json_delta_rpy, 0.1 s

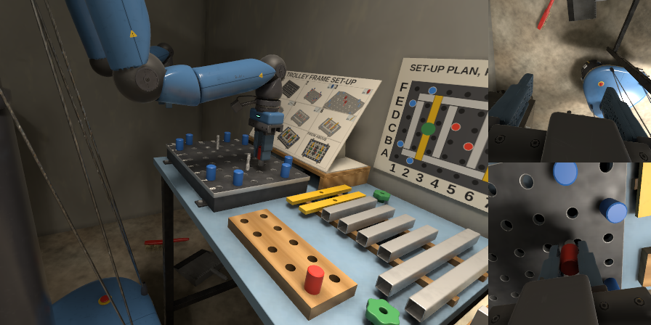R 486 -219 101, 0 -1 -100, -5 -100 1, 24. L 433 464 132, 0 0 -100, 0 -100 0, 94. Base. Camera 35 -772 331, 54 77 -34, 83 -55 9

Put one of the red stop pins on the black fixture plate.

{"right": {"position": {"x": 0.6, "y": 26.9, "z": 0.3}, "grip": 0.14}}
